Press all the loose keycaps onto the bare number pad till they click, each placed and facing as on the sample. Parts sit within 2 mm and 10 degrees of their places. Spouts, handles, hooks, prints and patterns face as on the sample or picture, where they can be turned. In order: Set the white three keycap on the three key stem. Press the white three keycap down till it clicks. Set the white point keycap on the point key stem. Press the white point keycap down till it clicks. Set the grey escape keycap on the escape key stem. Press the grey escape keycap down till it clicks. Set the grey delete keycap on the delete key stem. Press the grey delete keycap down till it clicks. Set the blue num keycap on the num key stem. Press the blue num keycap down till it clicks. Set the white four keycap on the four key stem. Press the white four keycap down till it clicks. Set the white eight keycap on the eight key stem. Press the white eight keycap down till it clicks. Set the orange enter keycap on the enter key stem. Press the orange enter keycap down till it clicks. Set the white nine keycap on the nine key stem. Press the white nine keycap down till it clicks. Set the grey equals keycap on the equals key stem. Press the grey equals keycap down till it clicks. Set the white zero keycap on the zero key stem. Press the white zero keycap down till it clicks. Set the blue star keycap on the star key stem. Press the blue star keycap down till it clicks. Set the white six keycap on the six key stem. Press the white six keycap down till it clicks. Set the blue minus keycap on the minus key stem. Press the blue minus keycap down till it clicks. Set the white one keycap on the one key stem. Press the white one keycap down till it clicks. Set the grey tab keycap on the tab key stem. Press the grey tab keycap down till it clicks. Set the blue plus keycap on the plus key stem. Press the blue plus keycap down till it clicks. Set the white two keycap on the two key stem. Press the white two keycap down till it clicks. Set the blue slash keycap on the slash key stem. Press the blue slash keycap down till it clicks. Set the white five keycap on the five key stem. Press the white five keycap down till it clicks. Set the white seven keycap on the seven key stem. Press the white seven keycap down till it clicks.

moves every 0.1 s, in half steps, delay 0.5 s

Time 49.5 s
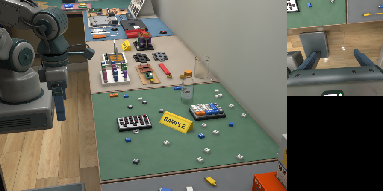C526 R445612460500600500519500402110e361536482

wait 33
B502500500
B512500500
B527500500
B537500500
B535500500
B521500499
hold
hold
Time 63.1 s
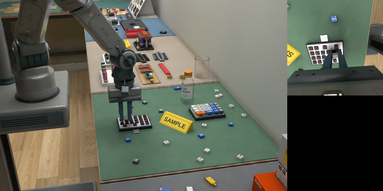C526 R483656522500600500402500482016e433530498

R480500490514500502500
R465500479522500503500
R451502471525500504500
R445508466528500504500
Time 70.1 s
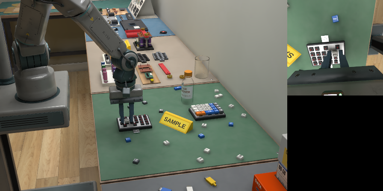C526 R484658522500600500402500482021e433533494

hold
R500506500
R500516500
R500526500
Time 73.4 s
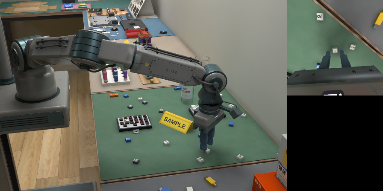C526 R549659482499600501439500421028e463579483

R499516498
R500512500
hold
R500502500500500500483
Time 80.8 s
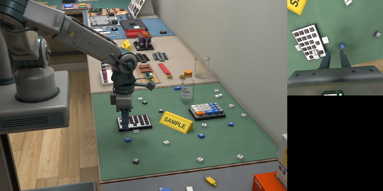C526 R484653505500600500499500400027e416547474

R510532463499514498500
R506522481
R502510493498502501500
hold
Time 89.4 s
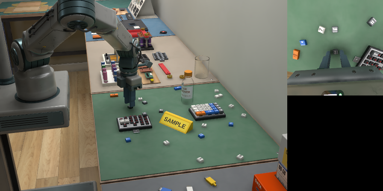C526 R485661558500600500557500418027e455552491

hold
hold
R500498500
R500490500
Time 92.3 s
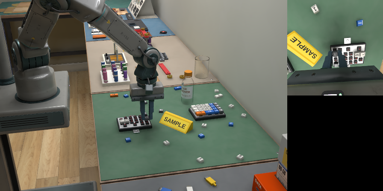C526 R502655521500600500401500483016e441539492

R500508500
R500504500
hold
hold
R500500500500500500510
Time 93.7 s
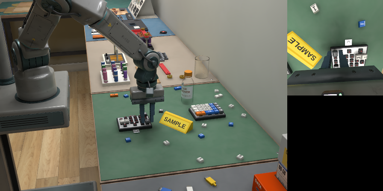C526 R502658521500600500402500481021e443541491

hold
hold
R500504500
R500514500
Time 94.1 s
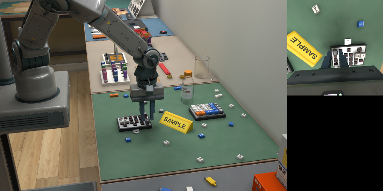C526 R502656521500600500402500481021e441540492

R500524500
R500532500
R500536500
R500538500
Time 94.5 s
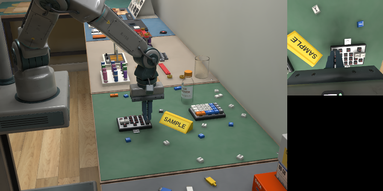C526 R502655521500600500402500481004e441540492

hold
hold
R499510498
R502486499
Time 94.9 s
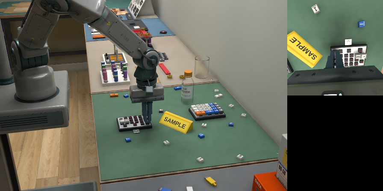C526 R502657521501600500402501481004e443540492

R509478496
R523482491500496500523
R549492482500490500500
R574496473500486500500
R599498462500482500500
R615500457500478500500
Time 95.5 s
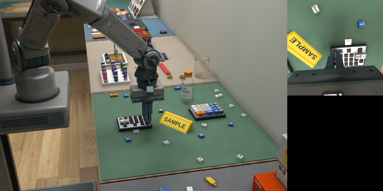C526 R503656521500600500402500481004e441540492

R620502454500478500500
R614504456499478498500
R594518463499482498500
R571532472499486498500
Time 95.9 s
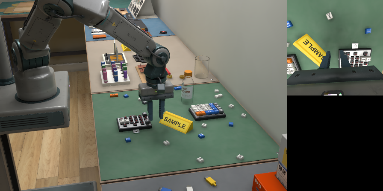C526 R512653517500600500403500475027e445544490

R545532484499492498500
R523522491499496498500
R509510496
hold
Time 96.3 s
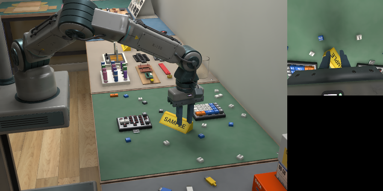C526 R534653509499600501408500462027e458560488

hold
hold
R499506498
R500514497
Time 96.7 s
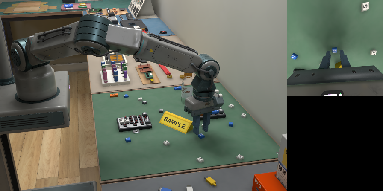C526 R547659504500600500411500454027e466570490

R500516497
R500510500
R500504500
R500502500500500500484
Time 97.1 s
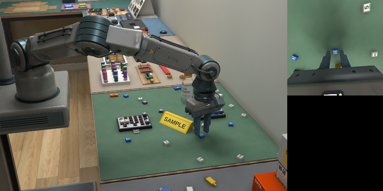C526 R548659503500600500411500454027e466570490

hold
hold
hold
hold
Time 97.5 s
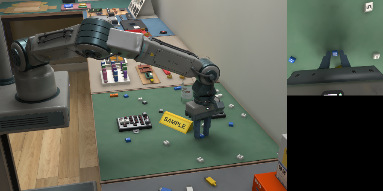C526 R548662503500600500411500454027e466572490

R500490500500500500495
R498478501500498500500
R491464504500494500504
R479458513500486500500
R456466525500470500500
R434480539500454500500
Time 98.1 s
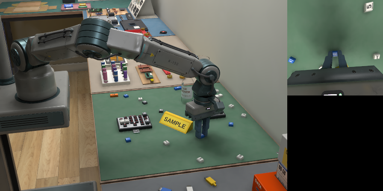C526 R548662503500600500411500454016e466572490

R411492551501440502500
R398496560501430502500
R390498563501424502500
R389498565501424502500
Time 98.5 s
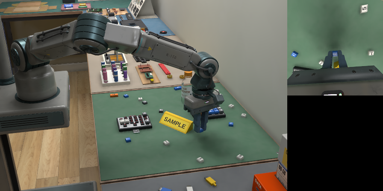C526 R546657504500600500413500451016e464567489

R391498565501424502500
R398500560501428502500
R415506550501440502500
R436510537501456502500
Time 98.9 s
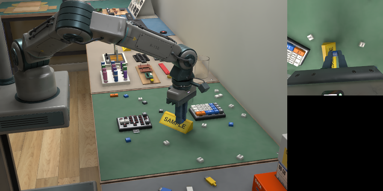C526 R528653514500600500442500419016e453558485

R462510523501472502500
R481508511500486500500
R492506506
hold
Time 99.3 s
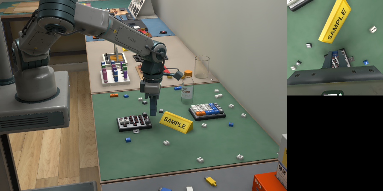C526 R505653527500600499494500400016e443551482

hold
hold
R502506499500498500500
R503512498
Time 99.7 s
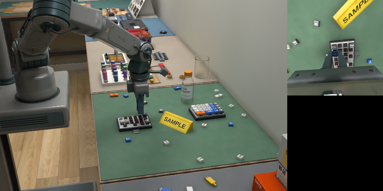C526 R496655533500600500517500401016e441550482

R502512499
R500510500
hold
R500504500
hold
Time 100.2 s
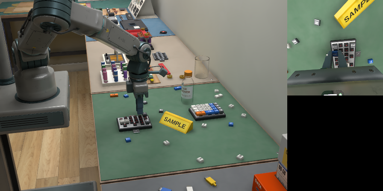C526 R495656533500600500518500402016e441550482

hold
R500502500501500502510
R500502500501500502505
hold
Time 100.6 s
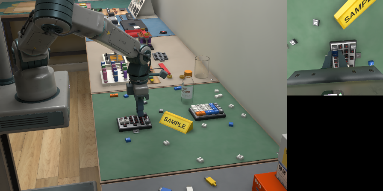C526 R496657533500600499518499402016e442551482

hold
hold
hold
R500494500
R500486500
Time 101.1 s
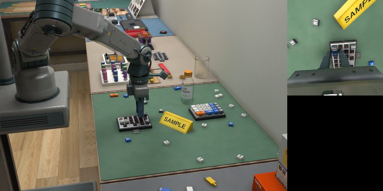C526 R496658533500600500518500402021e442552481

R500486500
R500492500500500500486
R500496500
hold
hold
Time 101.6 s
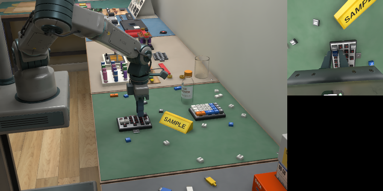C526 R496657533500600500518500402021e442552481

R500502500
R500510500
R500518500
R500526500
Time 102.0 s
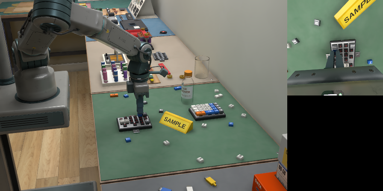C526 R496655533500600500518500402004e441551481

R500534500
R500536500500500500500
hold
hold
R499508498
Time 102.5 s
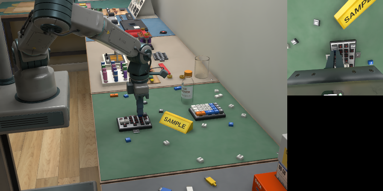C526 R496656533500600500518500402004e441551481

R502484499
R511478502500498500500
R525480507500496497523
R552492514502492496500
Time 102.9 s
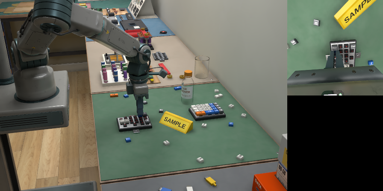C526 R496657533501600500518499402004e442551482

R577496520501488494500
R603498526501484492500
R623496531502482489500
R631478533503482488500
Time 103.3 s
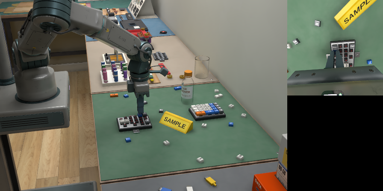C526 R496655533500600500518500402004e441550482

R632462534504480489500
R632468534504480489500
R633488536504480489500
R633498536503480488500
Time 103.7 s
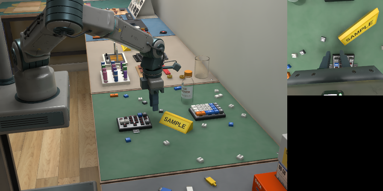C526 R512653537504600501527500404027e450555485

R631504535503480488500
R628520535504482489500
R623540531506482491500
R603548526506486491500e553568582
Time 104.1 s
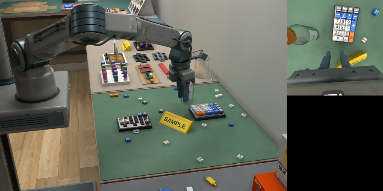C526 R540647544511599506540501408027e464563492

R577542520504490492500
R548528512501494494500
R525522504499496496500
R510510500
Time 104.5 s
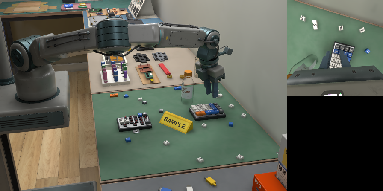C526 R567648552517598511553500415027e480577506

hold
hold
hold
hold
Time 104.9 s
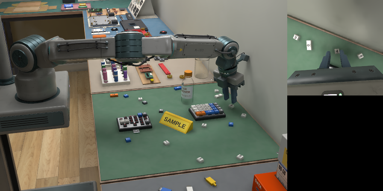C526 R584657557519597515560501420027e489590522

hold
R502510499
R502518499
R502518499
R502510499
R500506500
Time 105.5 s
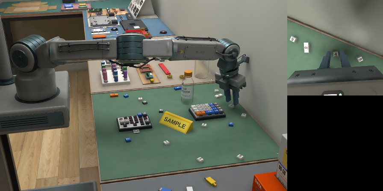C526 R585658557521597515560500420027e489591523

R500504500500500500484
hold
hold
hold
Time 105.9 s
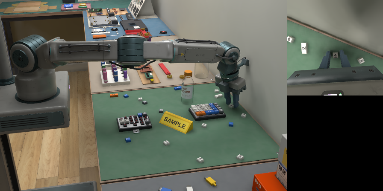C526 R586661556520597515560500420027e490593523

R500498500
R500488500500500500495
R499476498
R490466493
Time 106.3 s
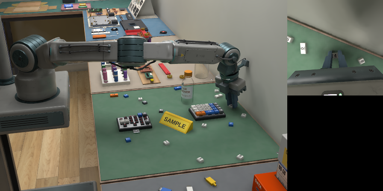C526 R586662556520597515560500420016e490594523

R478462487500502500500
R456468478502506499500
R432476468503510500500
R406486460501514502500
R386494457501516502500
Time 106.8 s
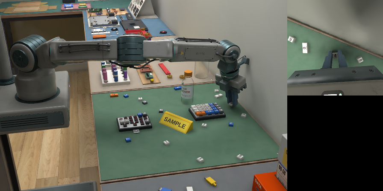C526 R586659556521597515560500420016e490592523

R377498461501518502500
R375500465501518502500
R374500471500516503500
R372500475500516503500
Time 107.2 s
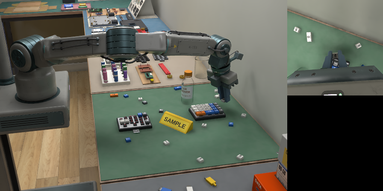C526 R575652551522596515556500417016e483583510

R372498478500518500500
R374498481500518500500
R373500482501518502500
R374500481501516502500
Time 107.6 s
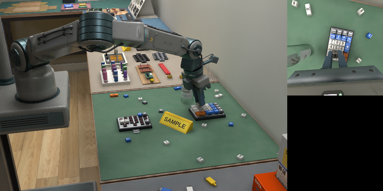C526 R549652543524596512545500411016e467568493

R377498481501516502500
R385500483501516502500
R404506484501514502500
R428510486500510500500
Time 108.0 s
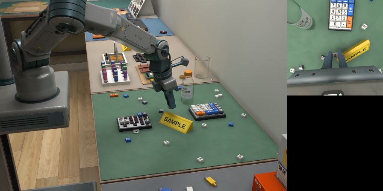C526 R525652538525596508534499406016e450552486

R456512490498506501500
R479510495
R493506498
hold
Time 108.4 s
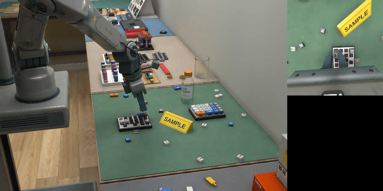C526 R497652534525597506521500402016e433539487

hold
hold
R502506499
R503512498
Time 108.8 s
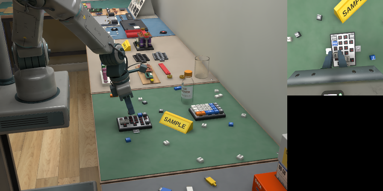C526 R488654532525597504518500402016e427535488

R503512498
R500508500
R500504500
R500502500
hold
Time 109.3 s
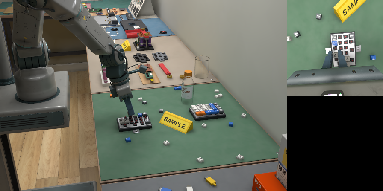C526 R488656532525597504518500402016e427536488

hold
R500500500500500500510
R500500500500500500505
hold
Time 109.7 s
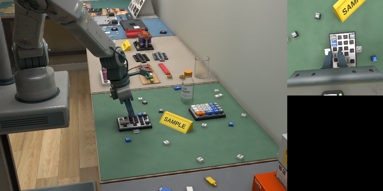C526 R489657532525597504518500402016e429537487

hold
R500496500
R500488500
R500486500
R500488500
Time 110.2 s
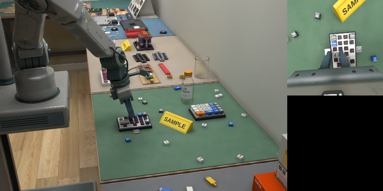C526 R489657532525597504518500402021e429537487

R497494500500500507486
R490500500497500520500
R490504500495500531500
R494506502493500535500
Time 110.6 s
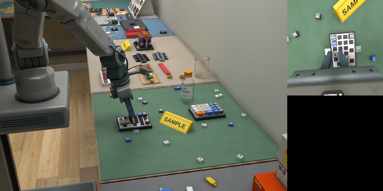C526 R489656532525597504518500402021e428536487

R498506501496500528500
R498506501498500514500
R500508500
R500514500
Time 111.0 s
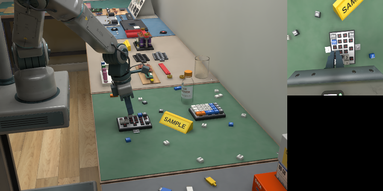C526 R487655531516599503518500402004e428536488

R500522500
R500534500
R500538500
R500538500
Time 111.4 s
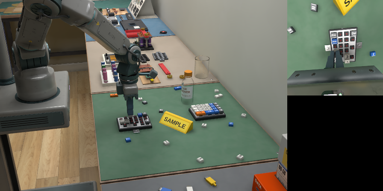C526 R487656532500600500517500402004e435541487

hold
hold
R500510500
R503486500
